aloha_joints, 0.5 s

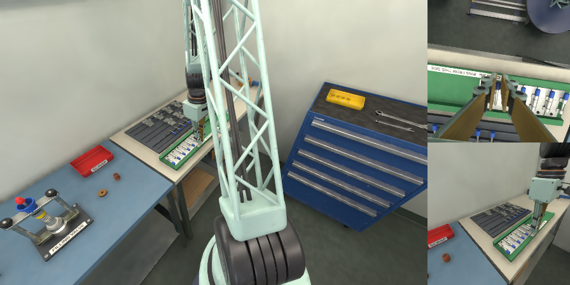R joints 40 34 126 3 19 -45, 499 -388 68, 2 0 -100, -2 100 0, 10. Torso joints 153. Camera 27 143 726, 42 -58 -70, -81 -58 0
[0.701, 0.597, 2.200, 0.057, 0.330, -0.777, 0.06, 0.153]

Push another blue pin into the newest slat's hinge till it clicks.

[0.746, 0.624, 2.242, 0.007, 0.274, -0.774, 0.00, 0.153]
